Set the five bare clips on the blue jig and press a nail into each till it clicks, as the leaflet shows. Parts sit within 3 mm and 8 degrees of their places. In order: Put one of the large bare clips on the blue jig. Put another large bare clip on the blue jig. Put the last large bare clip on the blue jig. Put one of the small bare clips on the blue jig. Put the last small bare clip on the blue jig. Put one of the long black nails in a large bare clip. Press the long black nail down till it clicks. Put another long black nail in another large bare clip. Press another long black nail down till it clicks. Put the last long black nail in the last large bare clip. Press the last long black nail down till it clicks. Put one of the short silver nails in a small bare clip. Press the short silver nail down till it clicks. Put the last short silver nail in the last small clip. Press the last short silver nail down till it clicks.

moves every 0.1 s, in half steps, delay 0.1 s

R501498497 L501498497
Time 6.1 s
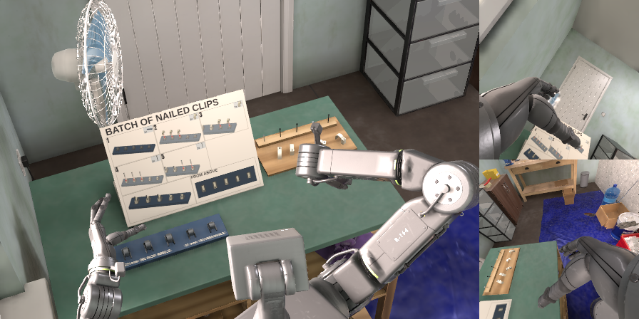C546 R537794525473571565593536500081t513490603i518589604m503590605r489590602l476588586e586736457 L425779482555505583576538447081t513510603i518411604m503411605r489410602l476412586e398842387

R501494497 L501496497
R501484497e498486501 L501486497e500486500
R501470497e499470503 L501470497e500472500
R501456497e499454503 L501454497e500456500
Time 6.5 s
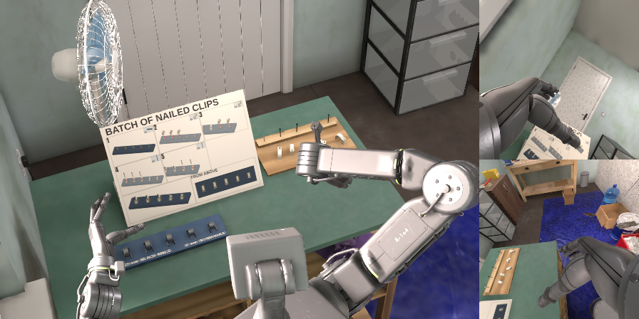C546 R537792525473571565593536500081t513490603i518589604m503590605r489590602l476588586e587736457 L425777482555505583576538447081t513510603i518411604m503411605r489410602l476412586e398841387

R501444497e500448500 L501442497e499446503
R501434497e499446498 L501434497e496440506
R501438497e499446498 L501438497e498442505
R499444498e498448501 L501444497e498446501
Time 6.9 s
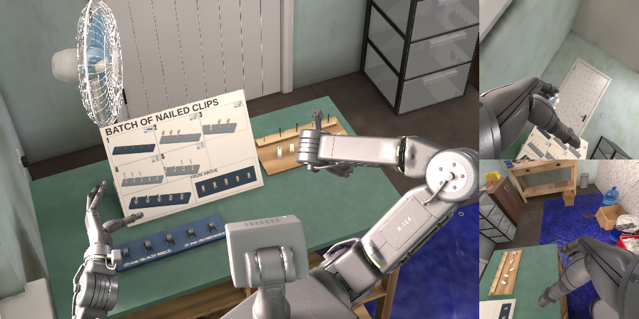C546 R537782525473571565593535500081t513490603i518589604m503590605r489590602l476588586e587727456 L425767482555505583576538447081t513510603i518411604m503411605r489410602l476412586e398832388

R499448498e498450501 L499448498e500450500
R501448497e498450501 L499450498e500450500
R501450497e500450500 L501450497e502452499
R501452497e499450503 L501452497e501452497
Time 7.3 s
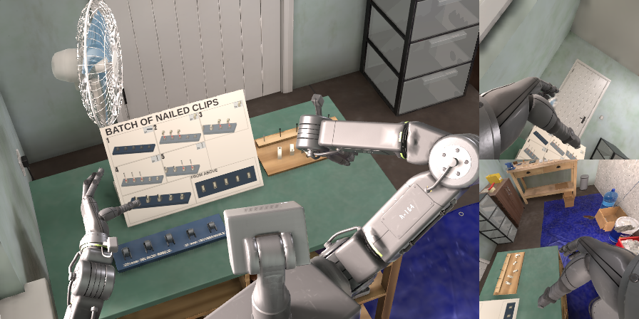C546 R537773525473571565593535500081t513490603i518589604m503590605r489590602l476588586e587718456 L425758482556505583576538447081t513510603i518411604m503411605r489410602l476412586e398823388

R501452497e499450503 L501450497e501452497
R501450497e499448503 L501450497e499450498
R501448497e498448501 L501448497e500450500
R501452497e499450503 L500452496e501452497
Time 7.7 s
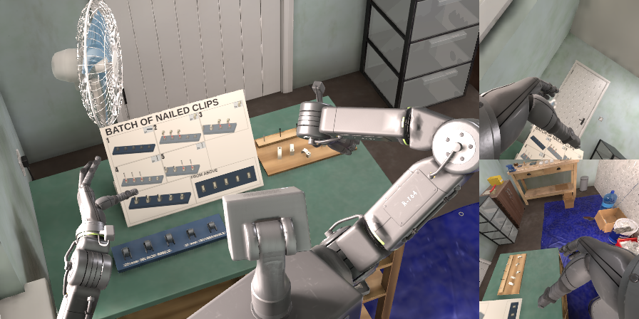C546 R537764525473571565593536500081t513490603i518589604m503590605r489590602l476588586e587709456 L425749482555505583576538447081t513510603i518411604m503411605r489410602l476412586e398814388

R501462497e499452507 L500462496e505460491
R501478497e499468507 L501478497e503474492
L501490497e503490497
Le500498500
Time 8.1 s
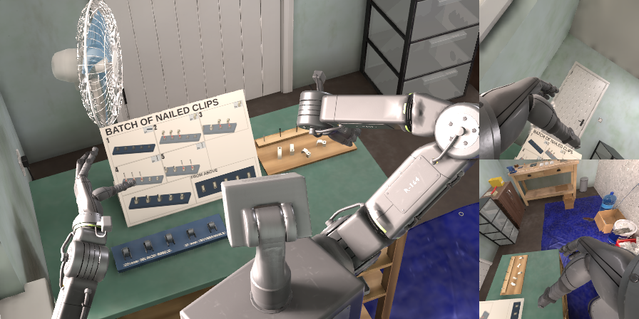C546 R537758525473571565593535500081t513490603i518589604m503590605r489590602l476588586e587701457 L425743482555505583576538447081t513510603i518411604m503411605r489410602l476412586e398807387

hold
hold
hold
B500499501
B501493505
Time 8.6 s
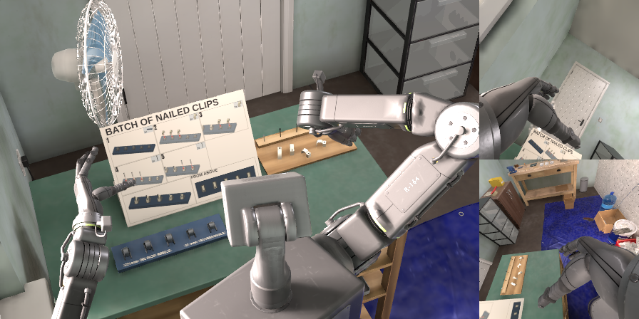C546 R537758525473571565593536500081t513490603i518589604m503590605r489590602l476588586e587701457 L425743482555505583576538447081t513510603i518411604m503411605r489410602l476412586e398806387

R501498497 B503483511
B505472517
B507463522
B508456528
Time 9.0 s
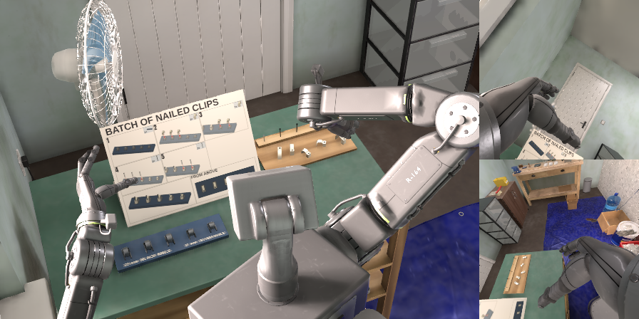C546 R538758534470571564593535504081t513490603i518589604m503590605r489590602l476588586e591701469 L428743486551505586578538451081t513510603i518411604m503411605r489410602l476412586e406806390

B509449532
B510444535
B512440537
B512439539
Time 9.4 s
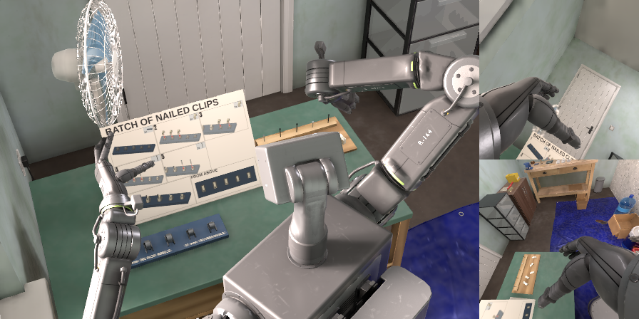C546 R539758552465571561593535513081t513490603i518589604m503590605r489590602l476588586e596701488 L433743494544505590582538458081t513510603i518411604m503411605r489410602l476412586e418806396

B512439539
B511441538
B511444535
B510449532
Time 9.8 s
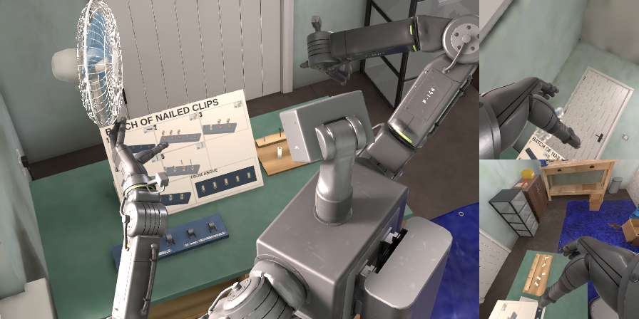C546 R537758576458571556591536523081t513490603i518589604m503590605r489590602l476588586e601701519 L439743507533505594587538468081t513510603i518411604m503411605r489410602l476412586e434806406

B508456527
B506465522
B504474517
B503483511
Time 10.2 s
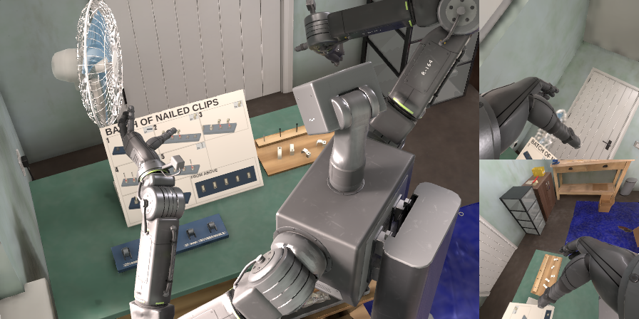C546 R534759592453571553588536530081t513490603i518589604m503590605r489590602l476588586e602701541 L442743515526505597589538474081t513510603i518411604m503411605r489410602l476412586e446806415

hold
hold
hold
hold
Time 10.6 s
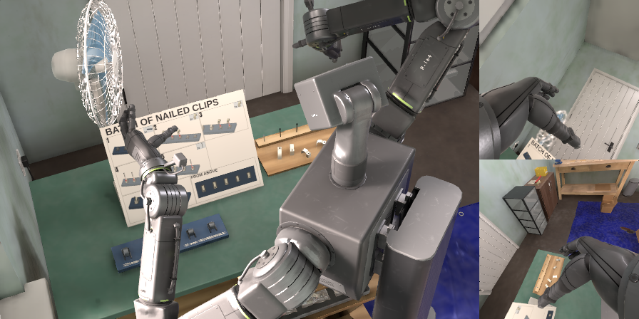C546 R533758594453571553588535531081t513490603i518589604m503590605r489590602l476588586e602701546 L442743516524505597589538476081t513510603i518411604m503411605r489410602l476412586e448806417

hold
hold
hold
hold
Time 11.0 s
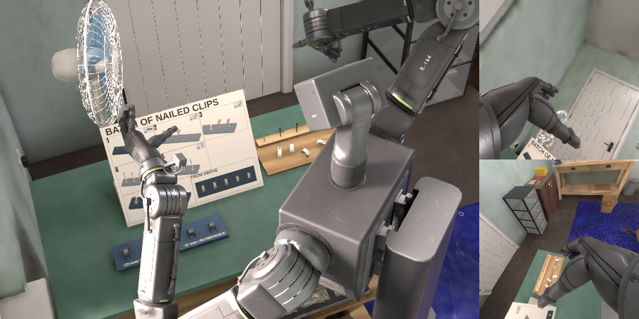C546 R533758594453571553588536531081t513490603i518589604m503590605r489590602l476588586e602701546 L442743516524505597589538475081t513510603i518411604m503411605r489410602l476412586e448806417

hold
hold
Ri499500500m500494500r500499500
Ri497500500m500472495r500483501l501493503
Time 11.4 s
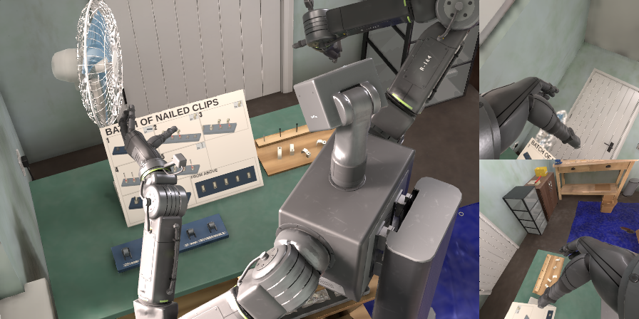C546 R533758594453571553588536531081t513490603i518589604m503590605r489590602l476588586e602701546 L442743516524505597589538475081t513510603i518411604m503411605r489410602l476412586e448806417

Ri496500500m501453477r501456489l503469505
Ri496500500m502456463r502446464l506449489
Rm502474466r502462455l505453465
Rr501486465l504475460
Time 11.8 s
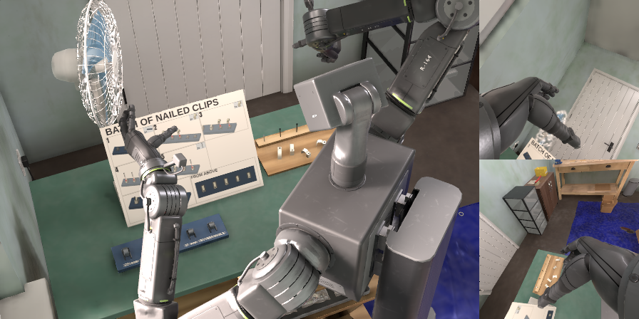C546 R533758594453571553588536531062t513490603i513589604m505541578r491539582l479546586e602701546 L442743516524505597589538475081t513510603i518411604m503411605r489410602l476412586e448806417

Rm500498493l501495474
Rm500499495r500500496
Rm500500496r500500498l500501498
R501510497l500500499e498510501 L501510497e500510500
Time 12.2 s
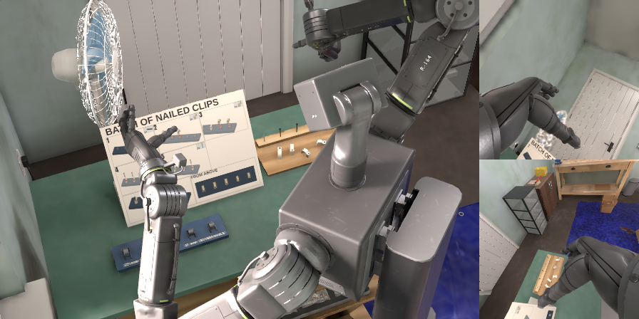C546 R533758594453571553588536531060t513489603i513588604m505536564r491534557l482532552e602701546 L442743516524505597589538475081t513510603i518411604m503411605r489410602l476412586e448806417

R501526497l500500499e498526501 L501526497e500526500
R501542497e499542503 L501542497e500544500
R502550499e499550503 L502550499e500552500
R502548499e500552500 L502548499e499550503
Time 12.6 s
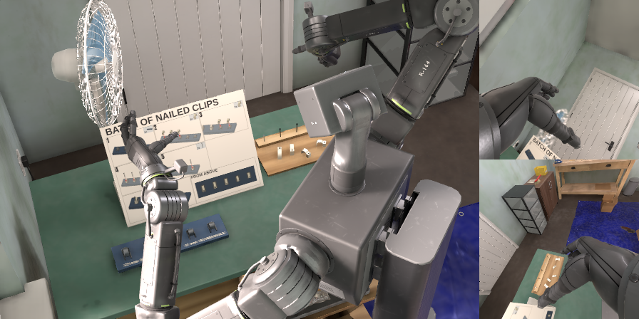C546 R533763594453571553588535531060t513489603i513588604m505537562r491534556l482533551e602705546 L442748516524505597589538475081t513510603i518411604m503411605r489410602l476412586e448810417

R502536499e499542498 L502536499e498540501
R503518497 L503518497
hold
hold
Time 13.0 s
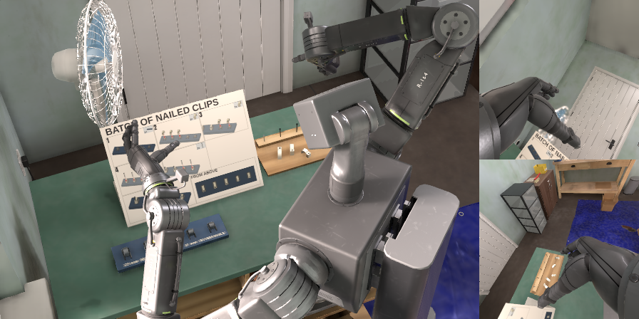C546 R533769594453571553588536531060t513489603i513588604m505537562r491534556l482533551e602712546 L442754516524505597589538475081t513510603i518411604m503411605r489410602l476412586e448817417

R501500497 L501500497
hold
hold
hold
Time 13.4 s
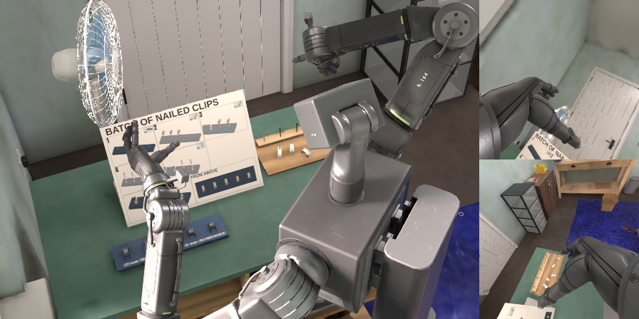C546 R533769594453571553588535531060t513489603i513588604m505537562r491534556l482533551e602712546 L442754516524505597589538475081t513510603i518411604m503411605r489410602l476412586e448818417

R499500498498498501500
R490504497497496503500
R477508496493490505500
R464514495488486509500e495520541
R450516494485482510500e494528554
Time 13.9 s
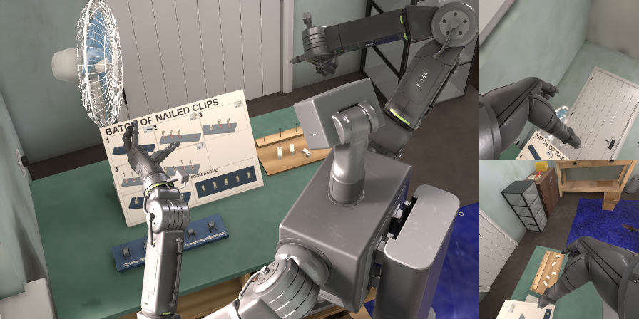C546 R531770593451571550587537533060t513489603i513588604m505537562r491534556l482533551e602713548 L442754516524505597589538475081t513510603i518411604m503411605r489410602l476412586e448818417

R439522494480478514500e492538566
R430524491476472520500e492550572
R421524486471470525500e491562581
R415524482469468530500e489576586
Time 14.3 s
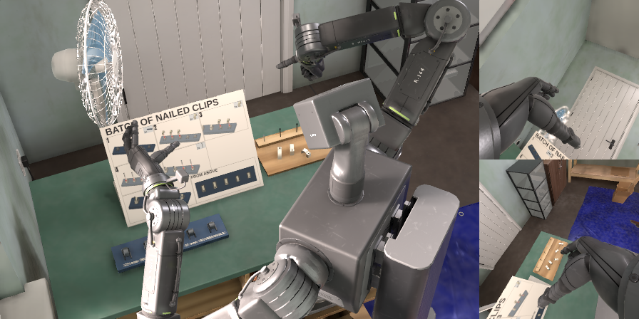C546 R520774592440572535579548538060t513489603i513588604m505537562r491534556l482533551e600719558 L442754516524505597589538476081t513510603i518411604m503411605r489410602l476412586e448818417

R413522481464468534500e486592590
R411520482462468539500e487608587
R412516486458470545500e486626583
R419512491455474550500e487642574
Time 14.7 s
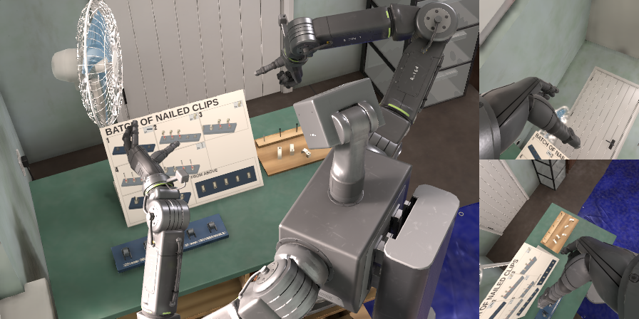C546 R504778589423563507560569539060t513489603i513588604m505537562r491534556l482533551e598733573 L442754516524505597589538476081t513510603i518411604m503411605r489410602l476412586e448818417

R427510501451478556500e486656562
R439508514450484559500e491676547
R451510528445492563500e490686528
R463500526428502574500e497692503
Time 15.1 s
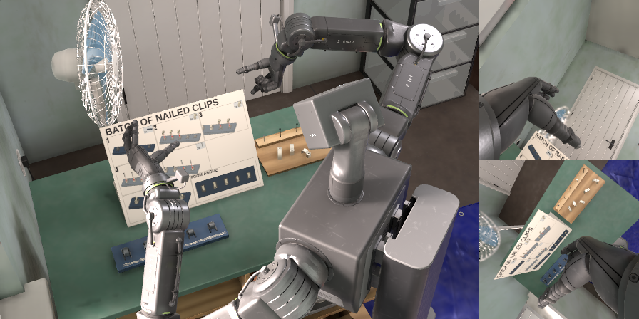C546 R490779588408534481530593522060t513489603i513588604m505537562r491534556l482533551e596759585 L442754516524505597589538475081t513510603i518411604m503411605r489410602l476412586e448818417

R470466501397506587500e501676482
R484422483372508590500e505644470
R504386490358510587500e507610465
R525380518353514578500e509588464
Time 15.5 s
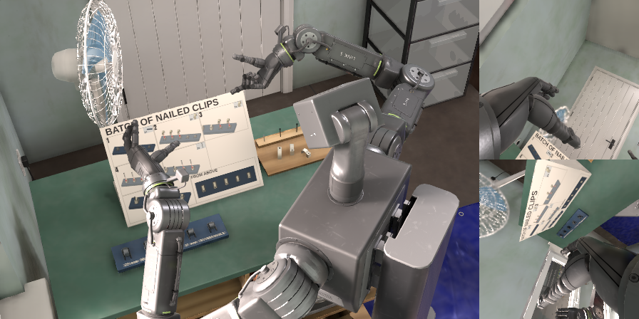C546 R484773589405476480483593467060t513489603i513588604m505537562r491534556l482533551e595789584 L442754516524505597589538475081t513510603i518411604m503411605r489410602l476412586e448818417

R543398560347516570500e510580461
R556430598343516561500e511578457
R565472625341516551500e510572455
R567516635341514540500e512562454
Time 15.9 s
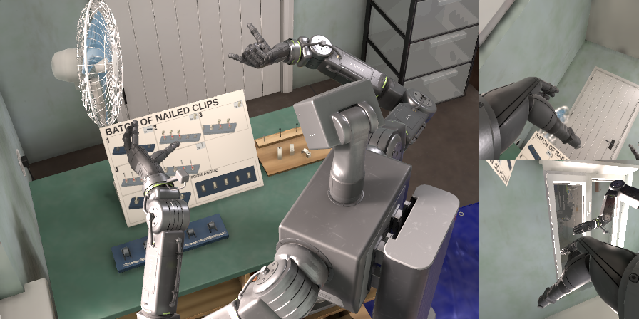C546 R490753599425442532450518415060t513489603i513588604m505537562r491534556l482533551e597802577 L442754516524505597589538475081t513510603i518411604m503411605r489410602l476412586e448818417

R562556633339510528500e513550458
R550588620338504520500
R537610597337498512500e514520475
R528624571340492508500e514510481
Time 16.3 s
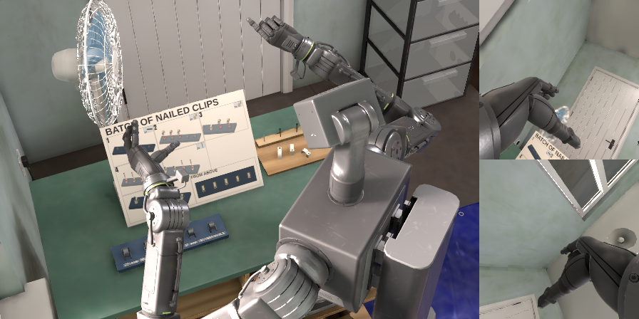C546 R501761625437485576449433445060t513489603i513588604m505537562r491534556l482533551e600811570 L442754516525505597589538475081t513510603i518411604m503411605r489410602l476412586e448818417

R527634541344490504500e517504484
R540648525349494500500e517510478
R574668522360506494500e521520466
R621690529376520487500e522536446
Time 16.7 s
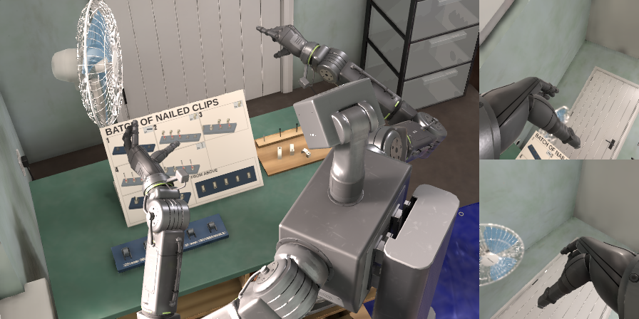C546 R507787635433551555453415522060t513489603i513588604m505537562r491534556l482533551e604812567 L442755516524505597589538475081t513510603i518411604m503411605r489410602l476412586e448818417

R666706528393530480500e524546430
R693708513409534476500e524546421
R694696489422532477500e522540420
R678670465432526482500e520532425
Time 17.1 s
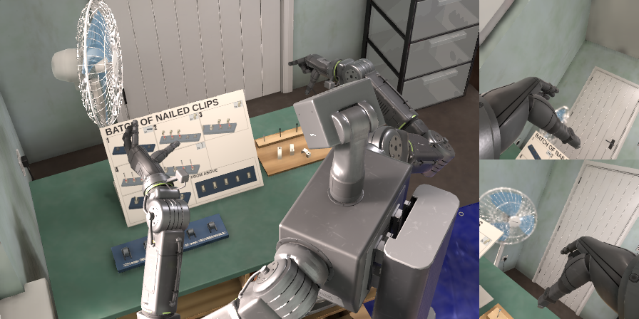C546 R532823639444582515455455577060t513489603i513588604m505537562r491534556l482533551e608820555 L442754516525505597589538475081t513510603i518411604m503411605r489410602l476412586e448818417

R651640452443520486500e515522436
R621606447455516490500e514516449
R587576454467510492500e511510463
R556546469478506494500e506506478
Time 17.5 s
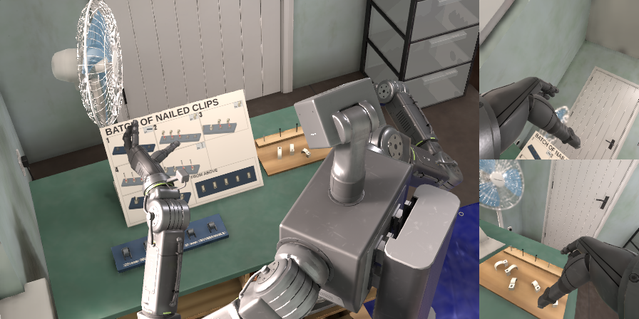C546 R560850631451587491465490593060t513489603i513588604m505537562r491534556l482533551e611825543 L442754516524505597589538475081t513510603i518411604m503411605r489410602l476412586e448817417

R530522484e503500490
hold
hold
hold
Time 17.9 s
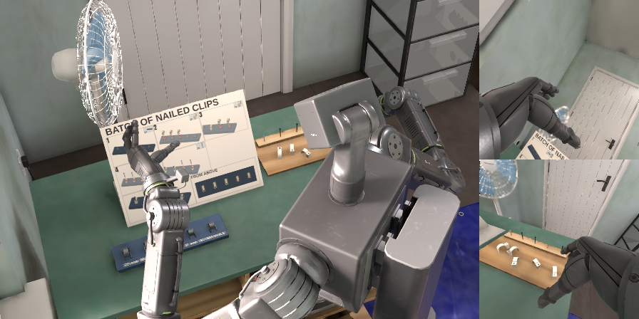C546 R568857627452586483467500594060t513489603i513588604m505537562r491534556l482533551e611825540 L442754516524505597589538475081t513510603i518411604m503411605r489410602l476412586e448817417

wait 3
R501496497
R500496496
hold
hold
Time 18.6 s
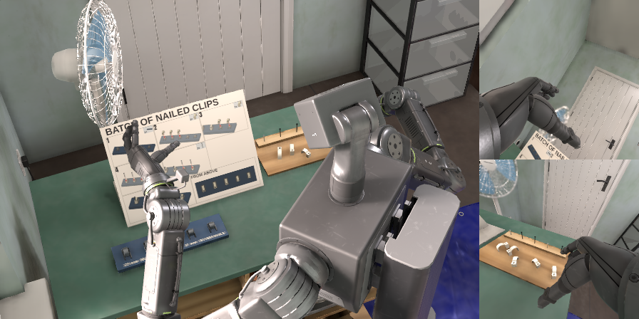C546 R568856627453587483467500594060t513489603i513588604m505537562r491534556l482533551e612825540 L442754516524505597589538475081t513510603i518411604m503411605r489410602l476412586e448817417

hold
R499490503t500504501i500496501
R495484509502496499500t500510501i500490501
R486482529502488495500t500511501i500488501
R477492546503478492500t500513500i500491499
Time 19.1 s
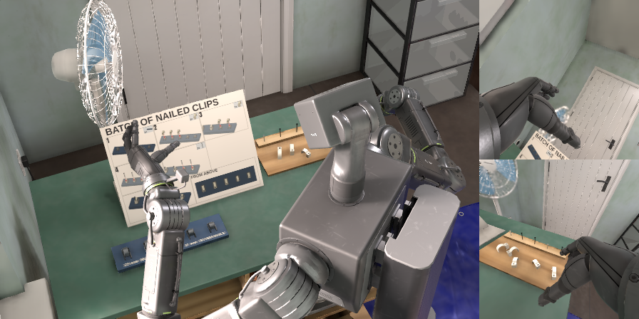C546 R567855627453587483467500594054t513493604i513583606m505537562r491534556l482533551e612825541 L442754516524505597589538475081t513510603i518411604m503411605r489410602l476412586e448817417

R473520552506470489500t500512500i500492499
R476546546508464488500t500507500i500496500r500500499
R481568529510464487500t501521498i501480498m500500498r500500498l501500498
R488576513510466487500t500501500i500498500m501500500r501500500l501500500
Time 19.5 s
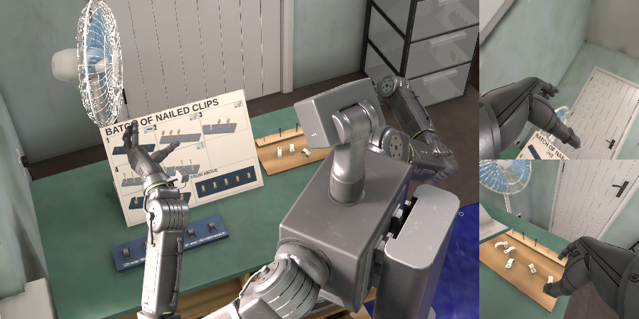C546 R563858636461590478452500587034t513508604i513571605m505537562r491534556l482533551e608822553 L442755516524505597589538475081t513510603i518411604m503411605r489410602l476412586e448817417

R494574500509472490500t500515498i501484498m500500499r500500499l500500499
R497566497507478491500t499493501i499508501m500500501r500500501l500500501
R499554496
R499542496501494497500
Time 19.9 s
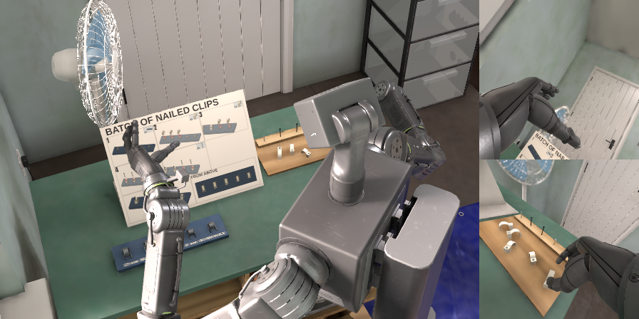C546 R562873637472593477435500576020t513517604i513562605m505537562r492533555l482533550e601822559 L442754516524505597589538475081t513510603i518411604m503411605r489410602l476412586e448817417

R499528496t500496500
R500518496
R501510497
hold
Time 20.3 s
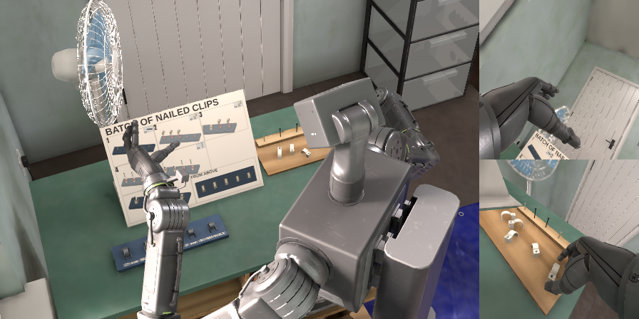C546 R562878637473593476434500575030t512510605i512569606m505537562r492534556l482533550e599823560 L442754516524505597589538475081t513510603i518411604m503411605r489410602l476412586e448817417

hold
hold
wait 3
R499500498500502500500t500506500i500495500
R499500498500504500500
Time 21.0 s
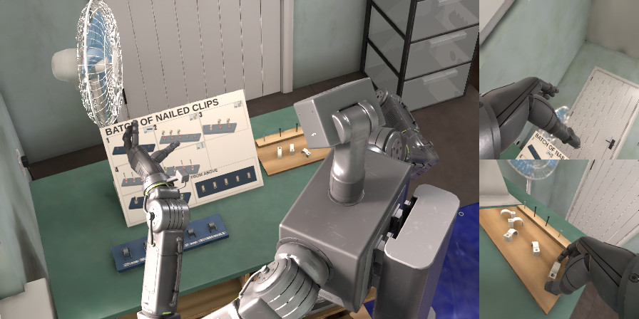C546 R562879637473593476434500575030t512510605i512569606m505537562r492534556l482533550e599823560 L442754516524505597589538475081t513510603i518411604m503411605r489410602l476412586e448817417

R499500498t500506500
Rt500505500i500494500
Rt500504500i500493500
Rt500505500i500493500
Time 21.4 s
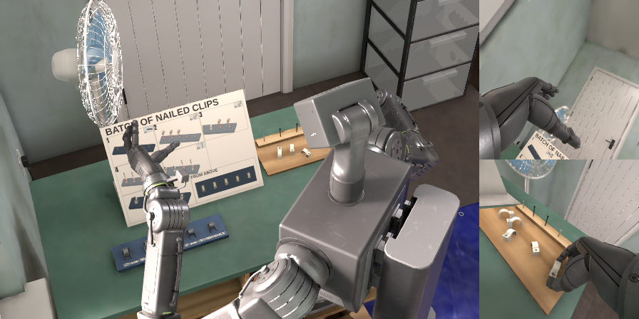C546 R562879637472593477435500576020t512517605i512562606m505537562r492534556l482533550e598824559 L442754516524505597589538475081t513510603i518411604m503411605r489410602l476412586e448817417

Rt500503499i500495499
Rt501508498i501492498m500500498r500500498l500500498
Rt501512497i502489497m500500497l501500498
Rr500500497
